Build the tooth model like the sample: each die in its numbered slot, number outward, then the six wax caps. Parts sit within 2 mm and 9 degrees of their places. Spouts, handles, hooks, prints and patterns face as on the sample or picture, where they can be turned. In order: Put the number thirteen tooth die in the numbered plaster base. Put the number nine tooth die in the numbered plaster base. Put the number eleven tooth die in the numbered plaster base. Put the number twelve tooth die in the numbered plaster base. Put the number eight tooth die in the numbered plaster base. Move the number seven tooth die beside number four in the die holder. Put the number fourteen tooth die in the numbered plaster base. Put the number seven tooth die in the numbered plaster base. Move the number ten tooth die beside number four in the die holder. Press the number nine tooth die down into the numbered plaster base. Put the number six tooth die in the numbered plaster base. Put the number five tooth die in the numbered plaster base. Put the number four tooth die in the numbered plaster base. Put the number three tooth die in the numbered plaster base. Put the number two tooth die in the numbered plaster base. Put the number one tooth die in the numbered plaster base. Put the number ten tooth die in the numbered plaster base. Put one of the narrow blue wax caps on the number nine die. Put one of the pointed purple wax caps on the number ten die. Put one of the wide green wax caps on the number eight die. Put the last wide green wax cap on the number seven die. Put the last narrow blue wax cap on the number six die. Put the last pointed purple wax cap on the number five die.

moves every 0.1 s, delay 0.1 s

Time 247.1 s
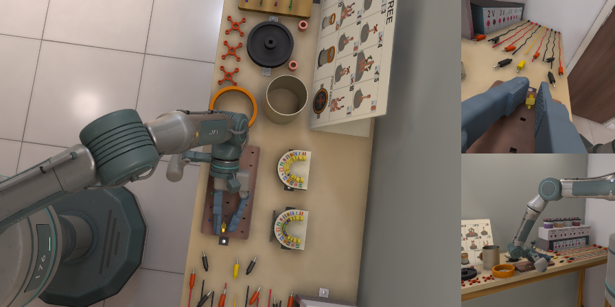C582 R500818248493536407400497506015e458714284

R504498499500499500500
R506498499
R507499499500499500500
R508499498500498500500
R509499498
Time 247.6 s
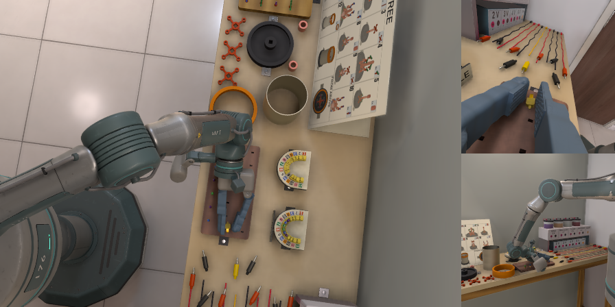C582 R503818248494536407400497505015e459716284

R510498498500498499500
R511498498500498499500
R511499498501498500500
R510499498501498500500
R509498498500498500500
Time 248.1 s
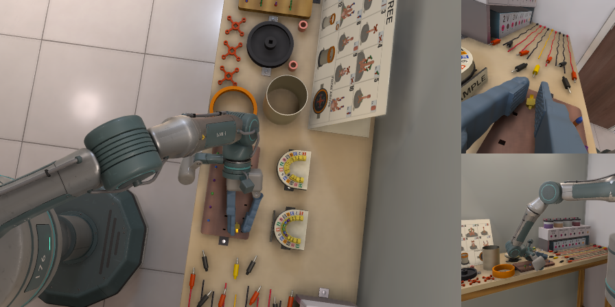C582 R509818248497536407400497502015e459718282

R507498498500498500500
R506499498
R505499499500499499500
R503499499
hold
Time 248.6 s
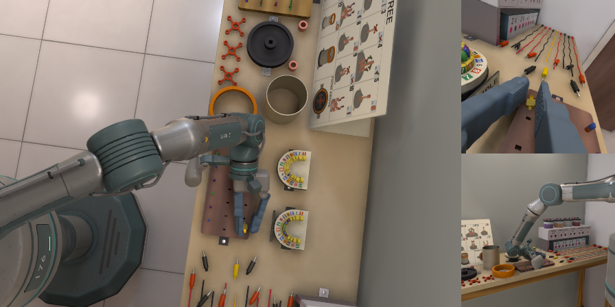C582 R514818247500536407400497499015e460720281

hold
hold
R500499499499499503500
R501499499499499507500
R501499499499499509500
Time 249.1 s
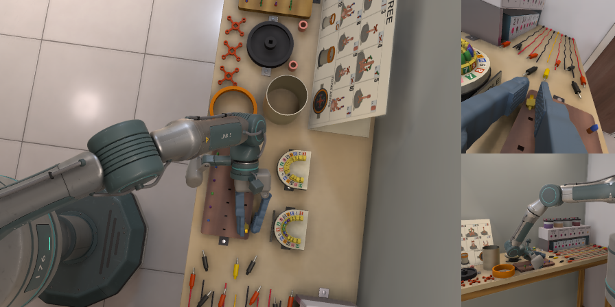C582 R515818247500535406400494498015e460721281

R501499499499499510500
R501500499499498509500
R501499499498498508500
hold
R499500499
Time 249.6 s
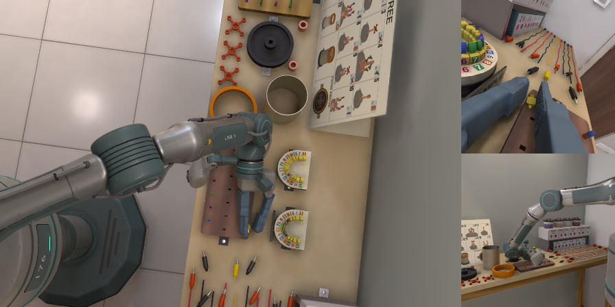C582 R516818247496533406402478496015e460727281

R499499499
R499499499500500500495
hold
hold
hold
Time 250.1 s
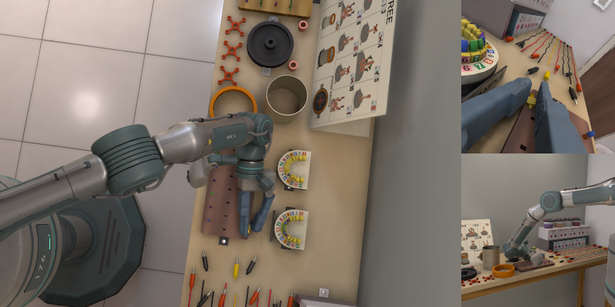C582 R516818247496532405403477496012e460728281

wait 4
R499497499
R499496499
R498493499
R498491499
R496488500
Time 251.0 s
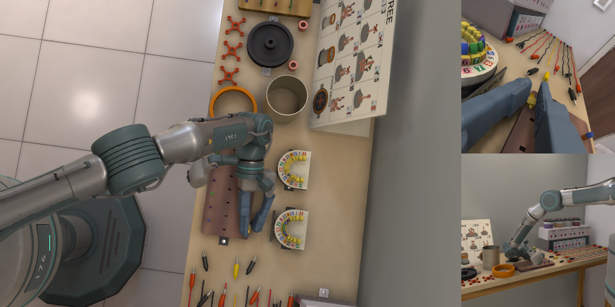C582 R516817247496532405403477496012e460726281

R494488500
R495491500
hold
hold
hold
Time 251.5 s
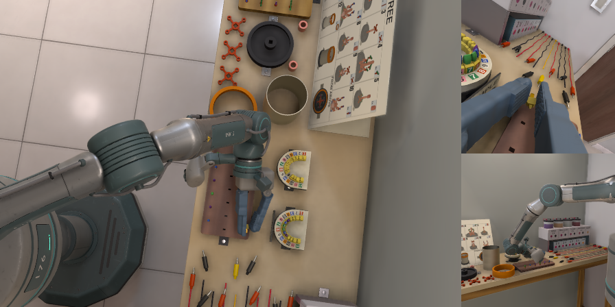C582 R515813247496532405403477496012e460721281

R499498499507502500500
R498498500513504500500
R498497501517505500500
R498499503518506500500
R499498506519506500500
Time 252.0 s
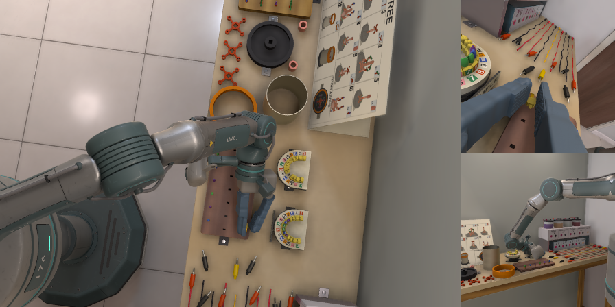C582 R515813248492546412403477497012e461713279

R499498508519506500500
R499498509519506499500
R499500510519506499500
R499500510519505500500
R499501511519505500500
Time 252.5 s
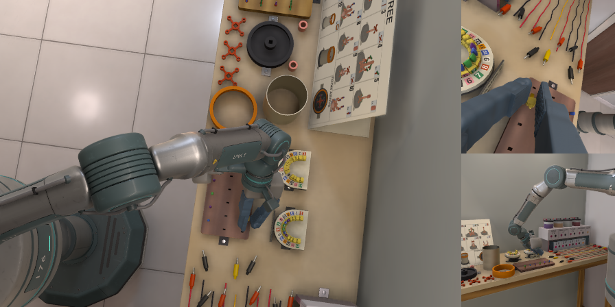C582 R515813252483573434403478500012e462698272

R499501511519506500500
R498502511518506500500
R499502510518506500500
R498504510519506500500
R499505508519506500500
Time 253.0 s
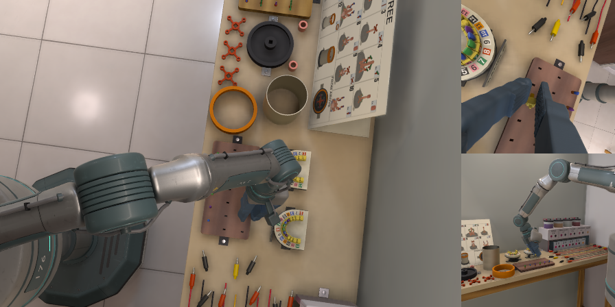C582 R514815259477591464403476502012e462690263

R499505507519505500500
R498506505518505500500
R498506503515505499500
R498503501509503499500
hold
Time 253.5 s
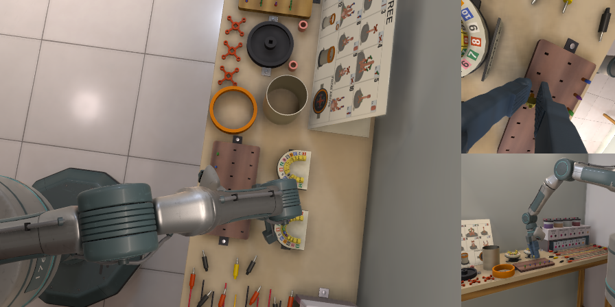C582 R514819263475597498403475504012e464688253

hold
hold
R499501499
R499503499
R498505499
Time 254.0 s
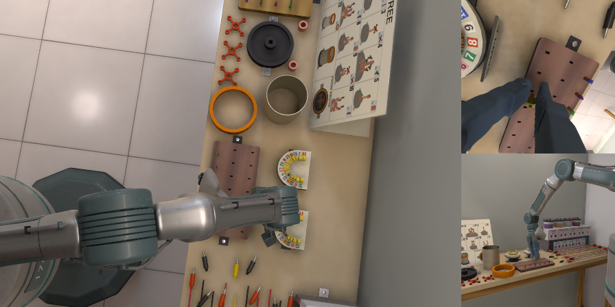C582 R514819263475597501403475504012e464688252

R498505499
R499502498498500500500
R499499496496499500500
R499498496495498500500
R499498495494498500500
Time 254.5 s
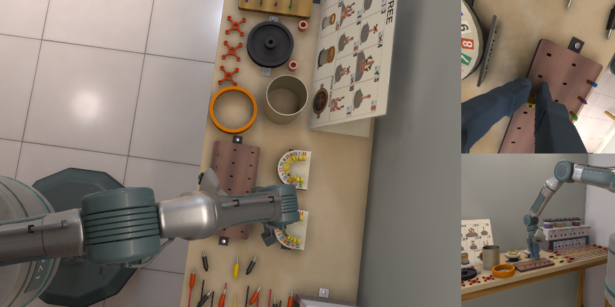C582 R514822262475597498403475504012e464690253

R499498495492499500500
R499498496491498500500
R499497497490497499500
R499498497489497498500
R499498497487498496500
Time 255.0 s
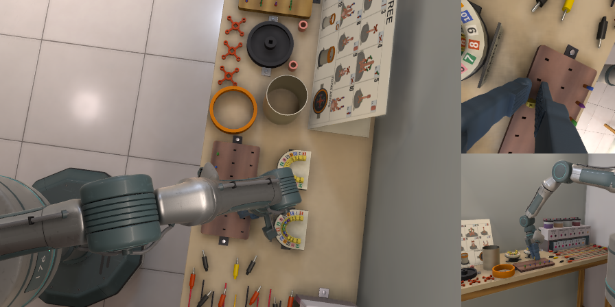C582 R514821261475596484403476504012e464691258

R498497497486498495500
R498497498486498495500
R499497498486498496500
R499497498487498496500
R499497499489498496500
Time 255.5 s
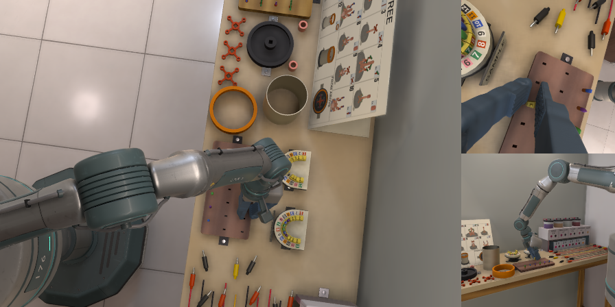C582 R514820259485590458401485505012e462692267

R499498499493499497500
hold
hold
R499499499500500500504
hold
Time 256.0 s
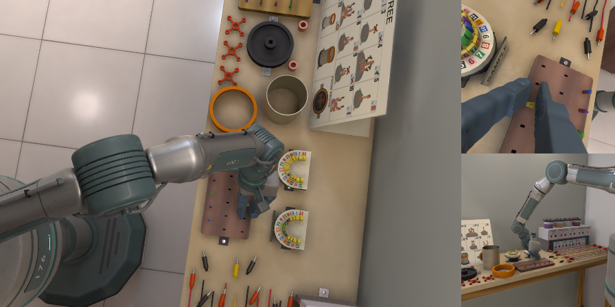C582 R514820259489585448401490505011e461694271

hold
R498498500
hold
R498498499
hold
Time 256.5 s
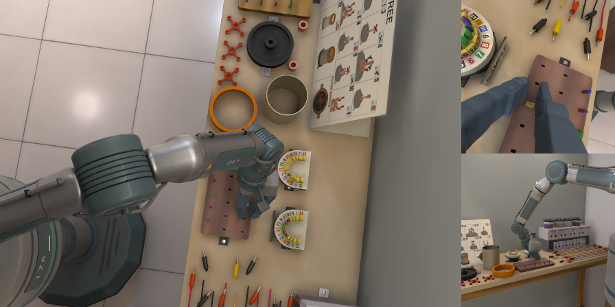C582 R514820259489585448401490505015e461694271

hold
hold
hold
hold
hold
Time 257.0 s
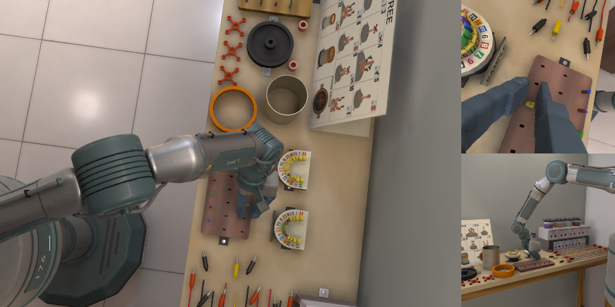C582 R514820259489585448401490505015e461694271

R498496499
R498492499
R498489499
R498488499500500501500
R498488500495501502500
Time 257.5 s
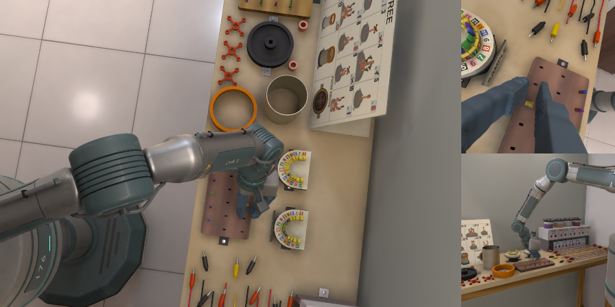C582 R514817259490585448401491505015e460691271

R499489500489501503500
R499493501484502504500
R499496500483502505500
R498501500484502504500
R498504499486502503500
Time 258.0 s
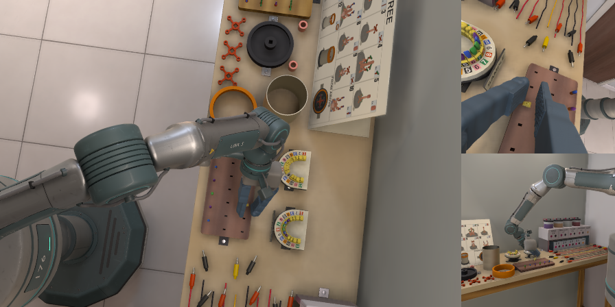C582 R514813260484574435401487509015e460701276

R497503499491501502500
R498500499
hold
hold
R499503499
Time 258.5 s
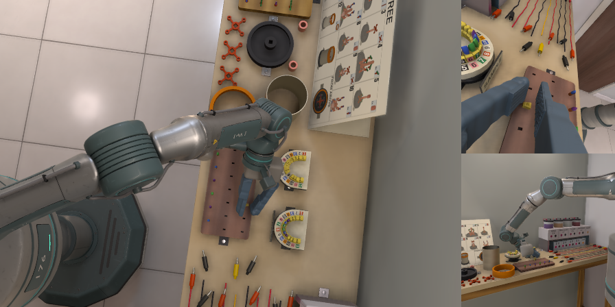C582 R514815260480561424402484513015e461712279

R499507499
R499507499
R499506499
R499504499
R499502499
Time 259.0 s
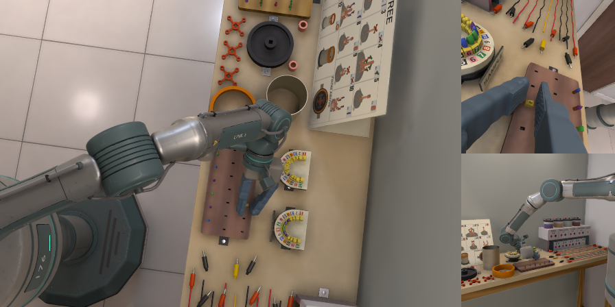C582 R514818260480561424402484513015e461716279

R499500499
R499500499
R499499499500500500494
R498500499
hold
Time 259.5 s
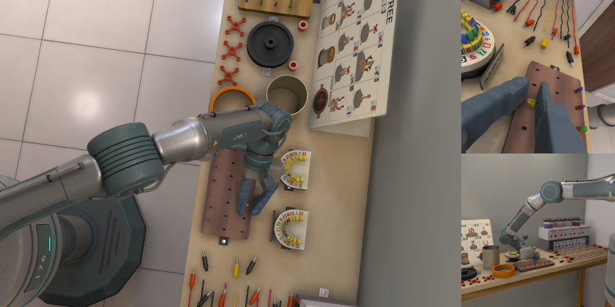C582 R514819260480561424402484513015e461717279

hold
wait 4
R498498499
R499495499
R499491499
R499487499
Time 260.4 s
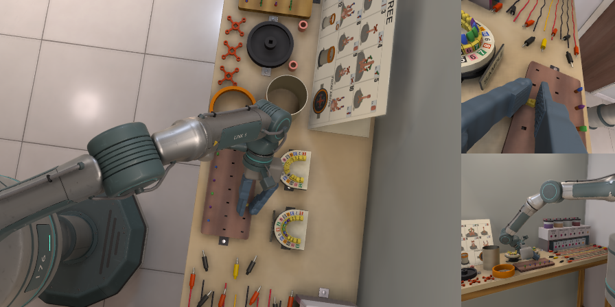C582 R514818260480561424402484513011e461717279

R500484499500497500500
R502481500500492499500
R507476504500488499500
R513471508500485499500
R521473512500483500500
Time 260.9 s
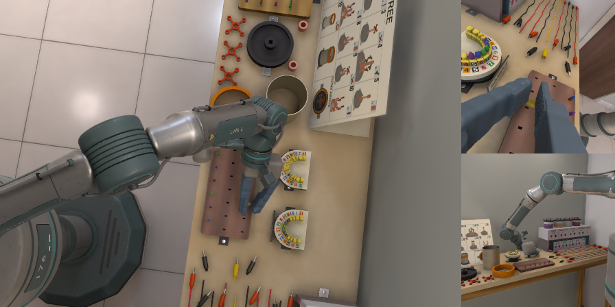C582 R516810261489562422401485503011e459706281

R526477515500482500500
R529483517500482499500
R530488519500482499500
R530494518500481499500
R529500517500481499500
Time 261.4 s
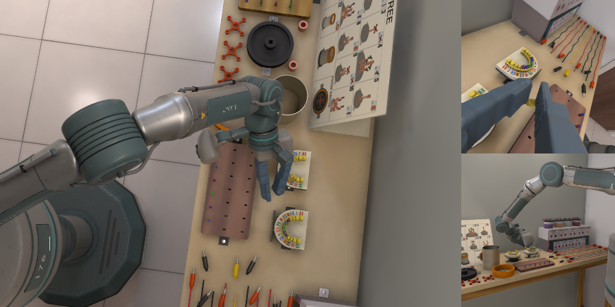C582 R530800270515562423406486471011e456698285

R525506515500481499500
R520511513500482499500
R513514509500484499500
R506513504501487499500
R501508501501493499500
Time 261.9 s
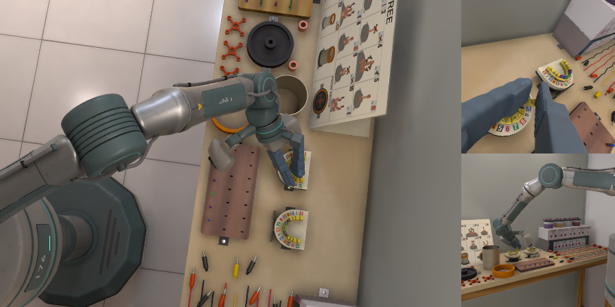C582 R543804278540561432420486441011e455700287

hold
hold
R499498499
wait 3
R499498498
hold
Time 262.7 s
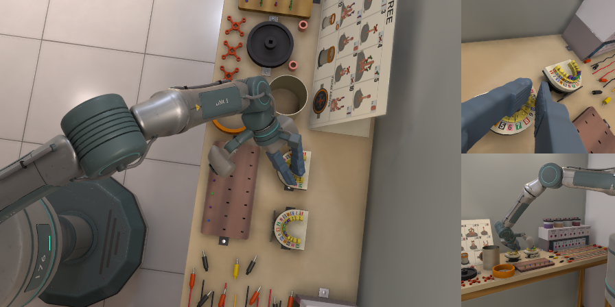C582 R544807278544562435424487436011e455700287

hold
hold
R499501499500499499500
R499504500500498497500
R498505500
R498503499
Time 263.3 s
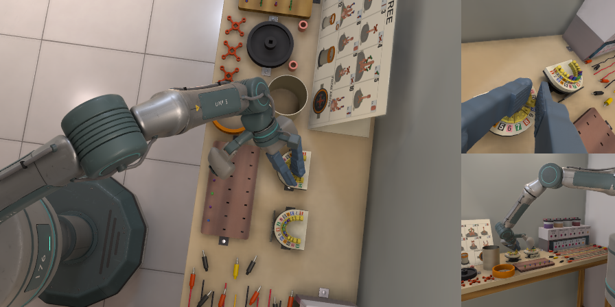C582 R544808278546561435424489435011e455700287

R499501498
R499501498
R499502499
R498502499
R498502499
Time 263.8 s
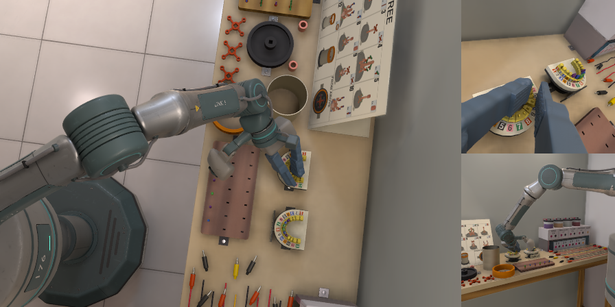C582 R544810278547560436425489435011e455702287

R498504499
hold
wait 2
R498500499
R498499498500500500504
hold
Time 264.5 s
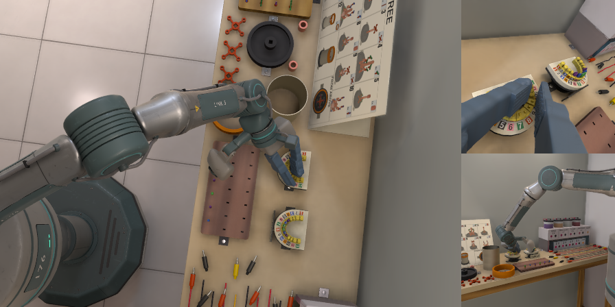C582 R544811278547560436425489435011e455703287

hold
R498498498
R498495499
R498492499
R498490499500500501500
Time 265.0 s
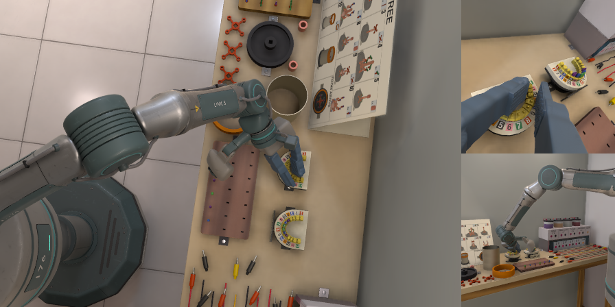C582 R544810278547560436425489435015e455702287

R497489498499500502500
R496489497498500501500
R493492496497500501500
R491496495
R492499495499501501500
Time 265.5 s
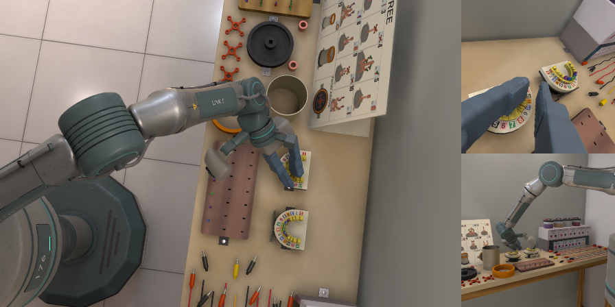C582 R542806277546559434425485435015e455698287

R496501497
R498503498
R499504499
R499506499
R498508499
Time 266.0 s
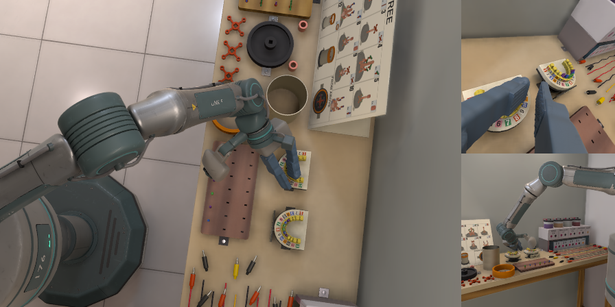C582 R541807276545559433425485436015e455699287

R498508499
R498508499
hold
hold
R498504498499499502497
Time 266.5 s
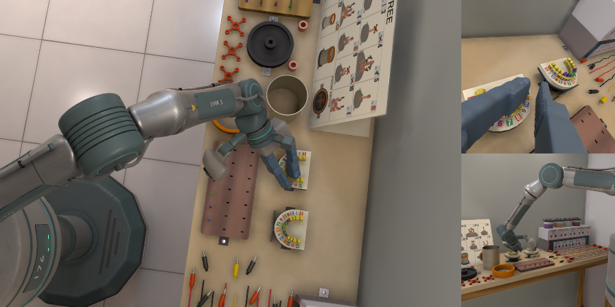C582 R541808276545559433424486436014e455700287

R497500498
R497498497
R496495497500501500500
R492491495500507500500
R487489493500513501500
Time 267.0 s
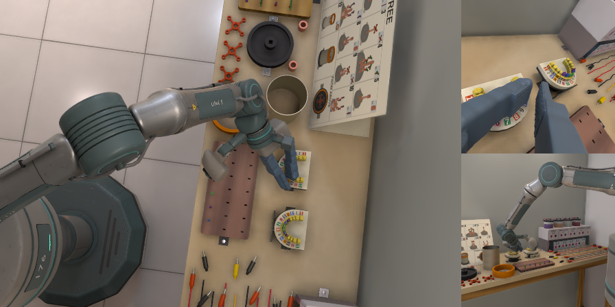C582 R540807276544559432424485437011e455699287

R478491488500516501500
R469493483500517501500
R460495478500518501500
R453498475500519501500
R450501473500519501500
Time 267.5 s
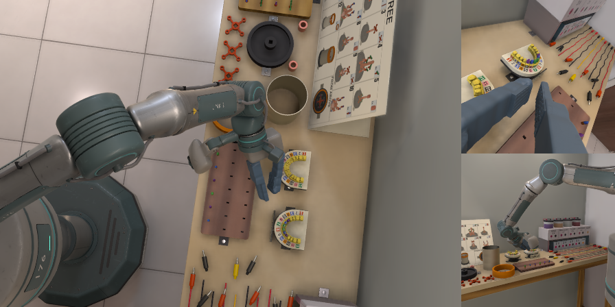C582 R525804267521560422409483463011e455696286

R449505473500519501500
R450508474500519501500
R452510475500519501500
R458512479500519501500
R466514483501518501500
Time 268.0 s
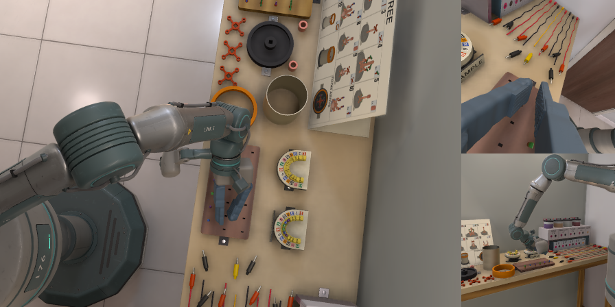C582 R499808254493560420402483496011e455691282

R477515489501516501500
R486514494500514501500
R493508498500508501500
hold
R498498499
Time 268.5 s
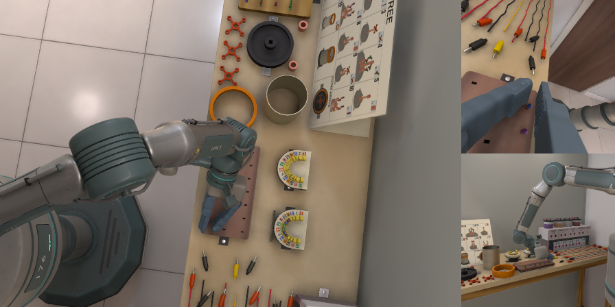C582 R491815250474559424404481518011e459697278

hold
R499500499
R499503499
R499505499500501500500
R499505499
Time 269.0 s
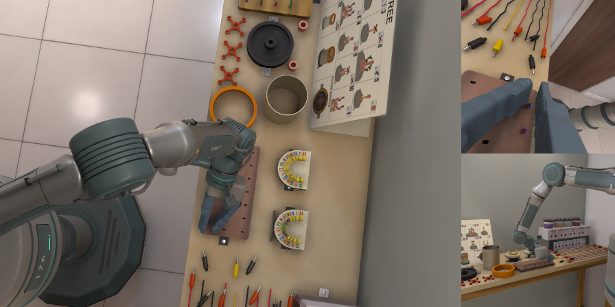C582 R491815250474560424404481518011e459697277

R499505499
R499503500
R500501500
R500500499
hold
